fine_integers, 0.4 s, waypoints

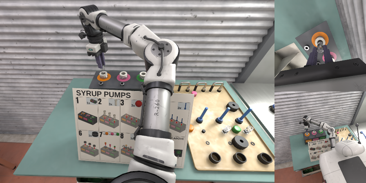R 821 198 212, 0 -1 -100, 97 -25 0, 20. Base. Camera 252 2 566, 72 1 -69, 2 -100 0
82058,19814,21157,24766,19254,-43,1989,0,0,0

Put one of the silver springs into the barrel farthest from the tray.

82088,20010,21065,24765,19254,16,0,-6,-12,1
